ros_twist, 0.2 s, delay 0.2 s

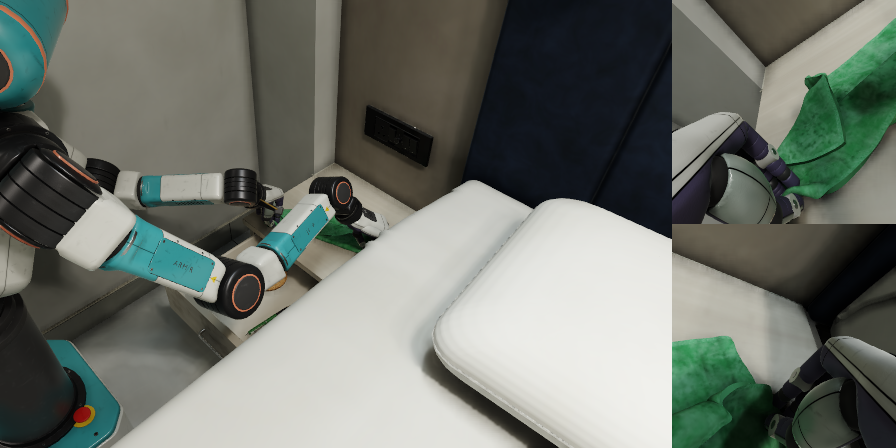R 746 -257 136, -1 1 -100, 81 -59 -1, 0, tips 16 41 122, 21 58 122, 4 53 125, -13 49 120, -28 51 106. L 641 -27 134, 3 2 -100, -93 -37 -4, 0, tips 15 -38 123, 21 -54 121, 4 -51 124, -12 -47 119, -28 -50 106. Camera 28 -778 1035, 55 48 -69, 69 -73 4

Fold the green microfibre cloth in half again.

right_twist: {linear: {x: 0.003, y: 0.000, z: 0.020}, angular: {x: 0.00, y: 0.00, z: 0.00}}
right_gripper: {position: 0.000}
right_thumb: {thumb_x: 0.000, thumb_y: 0.000, thumb_z: 0.000}
right_index: {index_x: 0.000, index_y: 0.000, index_z: 0.000}
right_middle: {middle_x: 0.000, middle_y: 0.000, middle_z: 0.000}
right_ring: {ring_x: 0.000, ring_y: 0.000, ring_z: 0.000}
right_little: {little_x: 0.000, little_y: 0.000, little_z: 0.000}
left_twist: {linear: {x: 0.005, y: 0.005, z: 0.015}, angular: {x: 0.00, y: 0.00, z: 0.00}}
left_gripper: {position: 0.000}
left_thumb: {thumb_x: 0.000, thumb_y: 0.000, thumb_z: 0.000}
left_index: {index_x: 0.000, index_y: 0.000, index_z: 0.000}
left_middle: {middle_x: 0.000, middle_y: 0.000, middle_z: 0.000}
left_ring: {ring_x: 0.000, ring_y: 0.000, ring_z: 0.000}
left_little: {little_x: 0.000, little_y: 0.000, little_z: 0.000}
